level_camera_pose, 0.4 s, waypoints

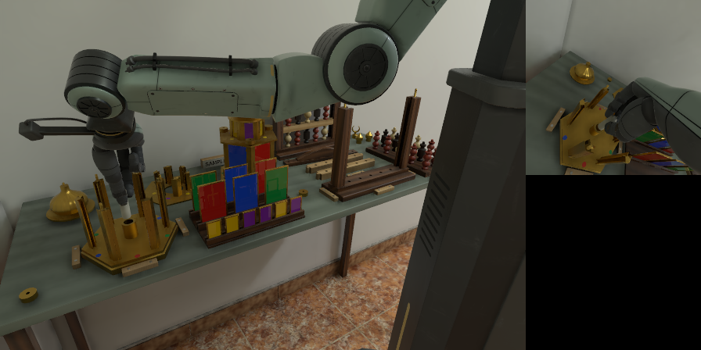R -277 299 546, -2 100 3, -32 -3 95, 7, tips 20 42 148, 31 68 150, 8 68 149, -13 51 68. Base. Camera 423, 0 43 90, 100 1 0
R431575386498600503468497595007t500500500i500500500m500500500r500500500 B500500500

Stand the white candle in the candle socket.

R431576387500600504468496595000t502512496i498492497m499496498r500499500
